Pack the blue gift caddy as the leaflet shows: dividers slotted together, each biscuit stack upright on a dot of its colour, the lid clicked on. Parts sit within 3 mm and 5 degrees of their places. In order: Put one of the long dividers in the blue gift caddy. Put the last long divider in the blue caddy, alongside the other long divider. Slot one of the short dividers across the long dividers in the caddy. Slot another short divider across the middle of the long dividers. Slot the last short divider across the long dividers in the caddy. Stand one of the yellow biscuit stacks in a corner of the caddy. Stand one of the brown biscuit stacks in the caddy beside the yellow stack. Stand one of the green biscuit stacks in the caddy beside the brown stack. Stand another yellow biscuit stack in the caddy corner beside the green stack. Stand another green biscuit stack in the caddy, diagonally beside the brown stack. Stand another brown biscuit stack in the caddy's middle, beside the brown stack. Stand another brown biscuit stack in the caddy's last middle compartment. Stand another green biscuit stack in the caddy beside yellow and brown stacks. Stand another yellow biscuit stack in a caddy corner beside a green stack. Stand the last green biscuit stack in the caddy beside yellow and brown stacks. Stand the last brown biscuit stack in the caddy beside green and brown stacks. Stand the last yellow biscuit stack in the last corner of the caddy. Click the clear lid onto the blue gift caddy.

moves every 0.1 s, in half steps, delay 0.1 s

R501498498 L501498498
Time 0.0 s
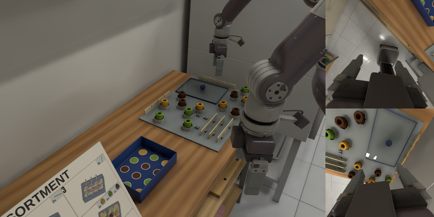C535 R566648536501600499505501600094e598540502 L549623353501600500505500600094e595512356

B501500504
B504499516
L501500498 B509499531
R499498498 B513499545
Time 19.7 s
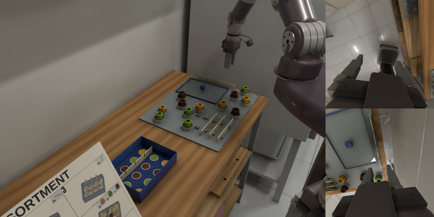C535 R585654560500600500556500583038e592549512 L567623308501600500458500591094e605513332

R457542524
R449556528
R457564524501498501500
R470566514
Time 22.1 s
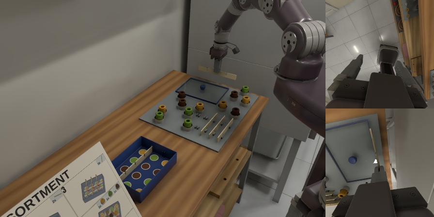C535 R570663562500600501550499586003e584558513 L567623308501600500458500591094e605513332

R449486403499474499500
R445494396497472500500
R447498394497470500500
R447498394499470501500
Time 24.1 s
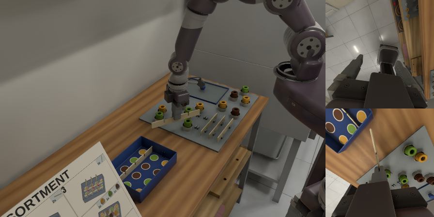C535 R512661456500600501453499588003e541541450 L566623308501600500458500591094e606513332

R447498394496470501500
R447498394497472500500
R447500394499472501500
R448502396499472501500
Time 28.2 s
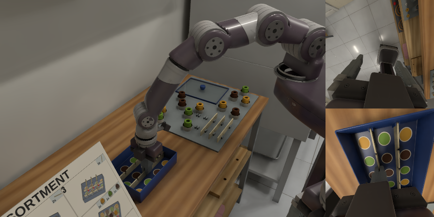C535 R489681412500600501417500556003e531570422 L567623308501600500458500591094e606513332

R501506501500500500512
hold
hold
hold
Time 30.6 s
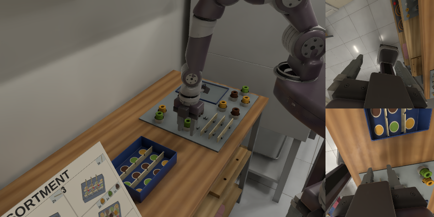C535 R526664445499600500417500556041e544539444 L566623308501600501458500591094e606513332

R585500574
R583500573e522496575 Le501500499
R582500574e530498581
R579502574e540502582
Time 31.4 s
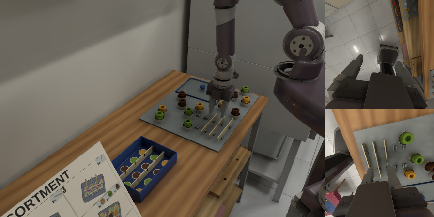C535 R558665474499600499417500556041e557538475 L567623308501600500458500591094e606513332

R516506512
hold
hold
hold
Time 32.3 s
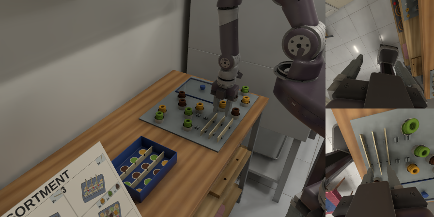C535 R562667477500600500417500556041e559540479 L566623308501600500458500591094e606513332

R490514477
R487524471
R487534474
R492540483
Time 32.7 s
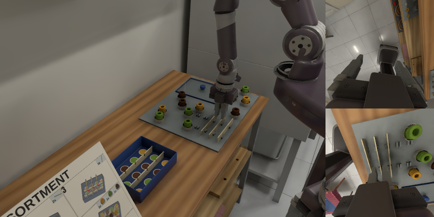C535 R559671472500600500416500555017e554545475 L566623308501600500458500591094e606513332

R499540493
R501532499
R503524500
R503512500
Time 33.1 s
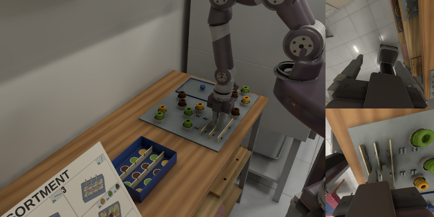C535 R559679471500600500416500555017e551553476 L566623308501600500458500591094e606513332

hold
hold
R503498500501500501484
hold
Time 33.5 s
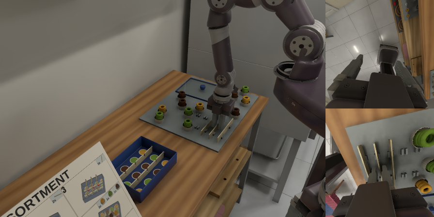C535 R559680471500600500416500555017e551554476 L566623308501600500458500591094e606513332

R501498499500500500500
hold
hold
R503498500
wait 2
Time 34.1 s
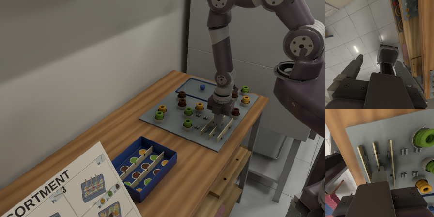C535 R559680471500600500416500555002e550554476 L566623308501600500458500591094e606513332

R503476500
R503454500
R501436499
R499430499500502500500
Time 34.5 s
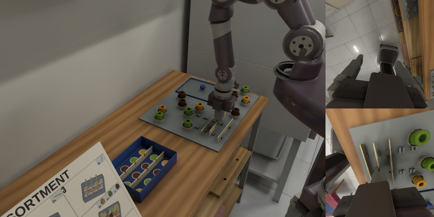C535 R559672471500600500416500555002e553545474 L566623308501600500458500591094e606513332

R486440488500512500500
R471456478499522499500
R453474467499530499500
R442486458499536501500
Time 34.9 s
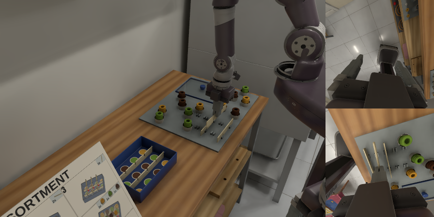C535 R553662467500600501425500566002e554535466 L567623308501600500458500591094e606513332

R440494455499538501500
R438496456499538501500e465500453 Le500502500
R438498456499538501500e467504455
R437498455499538501500
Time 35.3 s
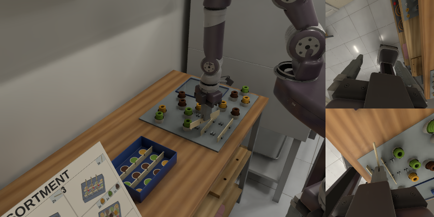C535 R540662458500600500446500584002e547535455 L566623308501600500458500591094e606513332

R435498453499538501500e481506455
R434496455499540501500e486508456
R434496455500540500500
R438498453500538500500
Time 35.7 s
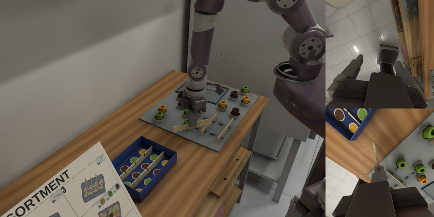C535 R528662450500600500468500595002e543536449 L566623308501600500458500591094e606513332

R438498453499538501500
R437498455499538501500
R438498453499538501500
R440500455499538501500
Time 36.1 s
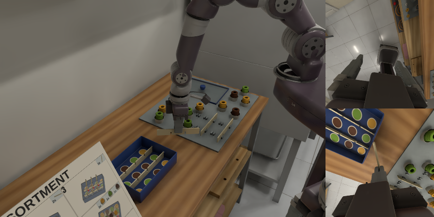C535 R513662439501600501499499600002e539540439 L566623308501600500458500591094e606513332

R440500455499538501500
R440500455499538501500
R440502455499538501500
R440506458499538501500
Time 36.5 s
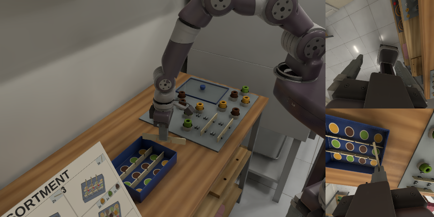C535 R500662430501600500527499596002e536546433 L566623308501600500458500591094e606513332

R448512461499538501500
R457514468500536503500
R471512478500530503500
R482508486499522501500
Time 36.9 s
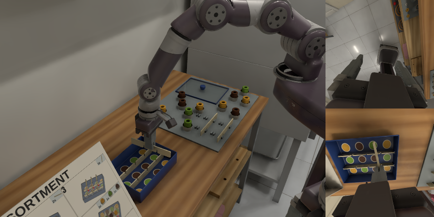C535 R490665423500600501551499586002e533553429 L566623308501600500458500591094e606513332

R492504494499512501500
R499502499
hold
hold
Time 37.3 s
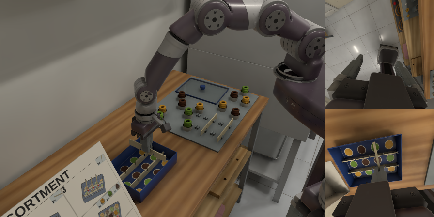C535 R489666422500600500555500583002e532555429 L566623308501600500458500591094e606513332

B501501500
B508505500
B521512499
B534519498
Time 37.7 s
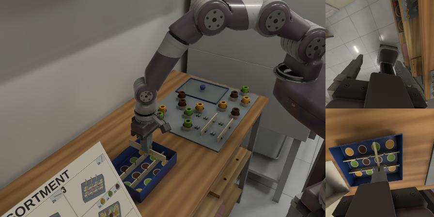C535 R487666420499600499555501583002e529555425 L565622306500600500458500591094e603513328

B540523498
B538522498
B528517499
B514508499
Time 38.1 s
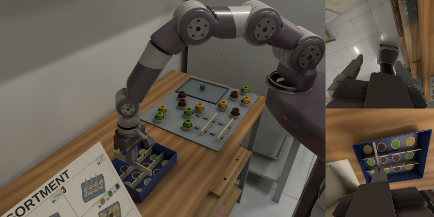C535 R475667404501600501556499583002e520555412 L552624289501600501459499591094e593513314

hold
hold
hold
hold
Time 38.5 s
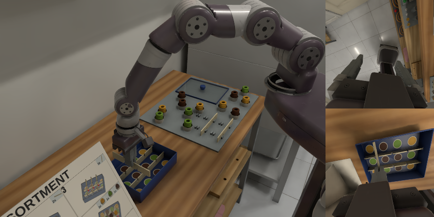C535 R476665406500600499556501583002e519554411 L554622291500600500459500591094e593513314

hold
hold
hold
hold
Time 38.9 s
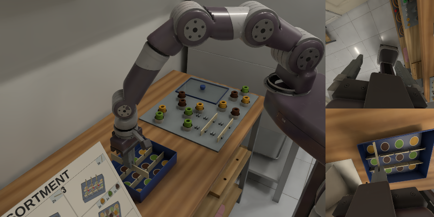C535 R475666404500600500556500583002e519555411 L552623290501600500459500591094e592513314

hold
hold
hold
hold
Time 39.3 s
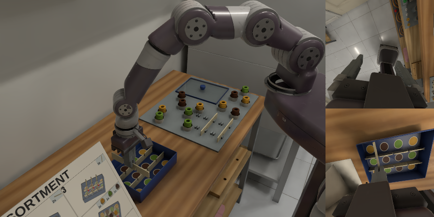C535 R475666405500600500556500583002e519555411 L552623290501600500459500591094e592513314

hold
hold
hold
hold
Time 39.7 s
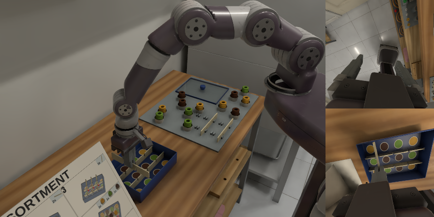C535 R476666405500600500556500583002e519555411 L553623290501600500459500591094e592513314

hold
R503508500
R506516500
R506522500
R503524500
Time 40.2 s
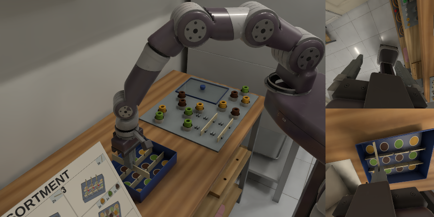C535 R476668405500600500556500583002e518557411 L553623290501600500459500591094e592513314

R503526500
R503526500
R501524501
R504524502
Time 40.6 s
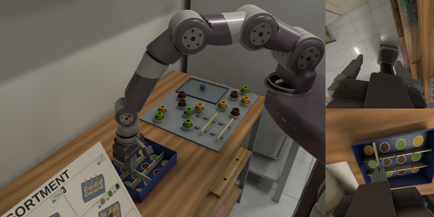C535 R476674405500600500556500583002e517562411 L553623290501600500459500591094e592513314

R503524500
R503526500
R500522500
R501516501
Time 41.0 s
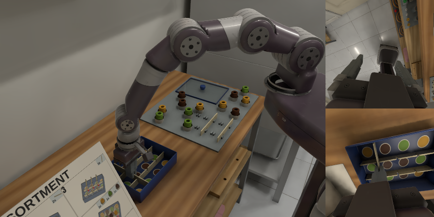C535 R476680405500600500556500583002e517567411 L553623290501600500459500591094e592513314

R501508501
R503506500
hold
hold
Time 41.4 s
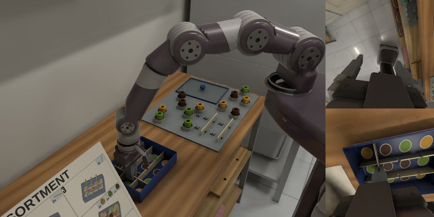C535 R476681405500600500556500583002e516568411 L553623290501600500459500591094e592513314

R503506500500500500512
hold
hold
hold
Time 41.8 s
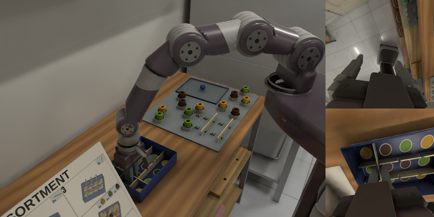C535 R476682405500600500556500583014e516569411 L552623290501600500459500591094e592513314

hold
hold
hold
hold
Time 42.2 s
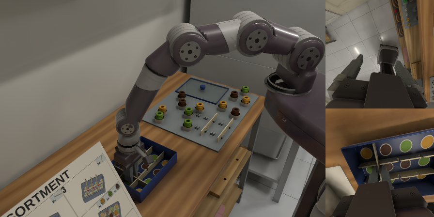C535 R476682405500600500556500583014e516568411 L553623290501600500459500591094e592513314

R501476501
R503452500
R503432500
R506426503500502500526
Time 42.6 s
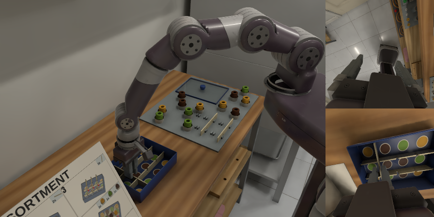C535 R476674405500600500556500583014e518561411 L553623290501600500459500591094e592513314

R521438513500510500500
R541456527500522500500
R561476539501532499500
R573488549501536499500
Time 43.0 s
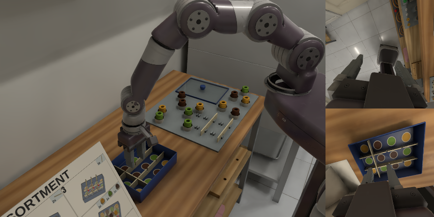C535 R484664410499600500567500574040e522549414 L553623290501600500459500591094e592513314

R579496552499538499500
R580496551499538499500
R580498551501538499500
R580498551501538499500
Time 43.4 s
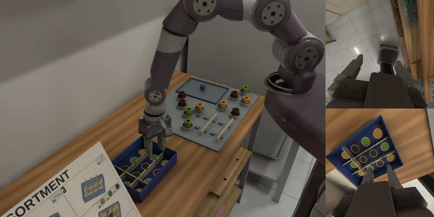C535 R498664419499600500583501556040e525543419 L553623290501600500459500591094e592513314

R580500551501538499500
R579500552500538500500
R579498552500538500500
R579498552499538499500
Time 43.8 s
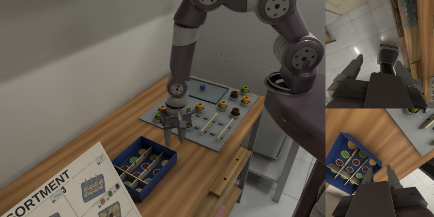C535 R516664431499600500596501528040e530538429 L553623290501600500459500591094e592513314

R580498551500538497500
R577500551500538500500e514496556 Le501500501
R579500550500538500500
R580500551500538500500
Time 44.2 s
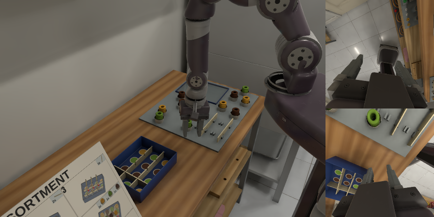C535 R533664441500600500600500501040e534537441 L553623290501600500459500591094e592513314

R579498552501538499500
R580500551501538499500
R580502551501538499500
R577504551501538499500
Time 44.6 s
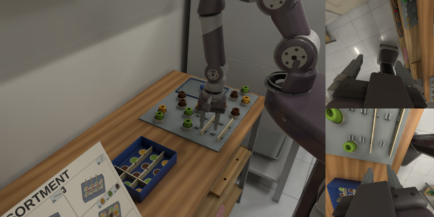C535 R549664452499600499596500473040e543538456 L553623290501600500459500591094e592513314

R569508545501538499500
R559512538501538499500
R544514527501532499500
R528512518501522499500
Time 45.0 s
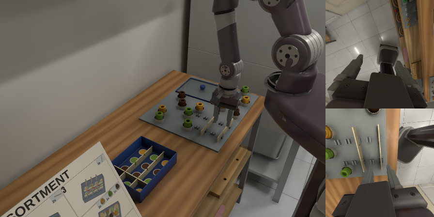C535 R561666460499600499586500449040e553541470 L553623290501600500459500591094e592513314

R514506509501512499500
hold
hold
hold
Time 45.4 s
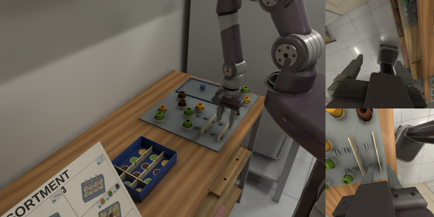C535 R563667461500600500583500444040e554542471 L553623290501600500459500591094e592513314

hold
hold
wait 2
R508504512500500500476
R515512522
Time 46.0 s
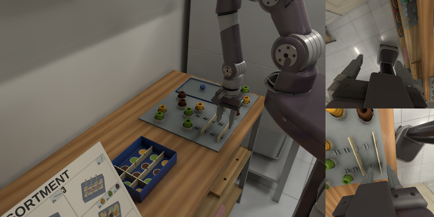C535 R563668462500600500583500444026e555542472 L553623290501600500459500591094e592513314

R519524526
R516534523
R511538515
R504538504
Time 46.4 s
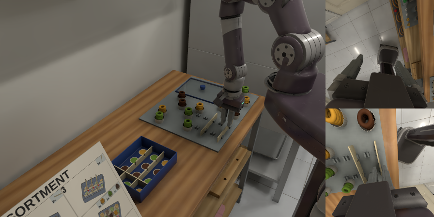C535 R566673466500600499583500444016e558547477 L553623290501600500459500591094e592513314

R501532499
R501522499
R501510499
hold
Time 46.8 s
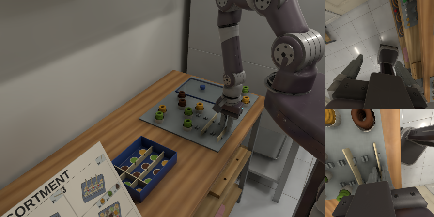C535 R566680466500600500583500445016e557555480 L553623290501600500459500591094e592513314

hold
R501500499501500501484
hold
hold
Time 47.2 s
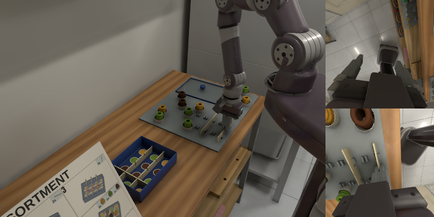C535 R566680466499600500583501444002e557555480 L553623290501600500459500591094e592513314

hold
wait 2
R503478500
R503454500
R501436499
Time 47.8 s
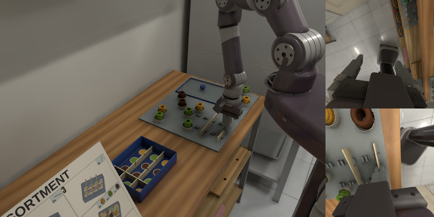C535 R566677466499600500583501445002e559550479 L552623290501600500459500591094e592513314

R497430497500498500500
R482440487499488499500
R464456476499478499500
R445474464500470500500
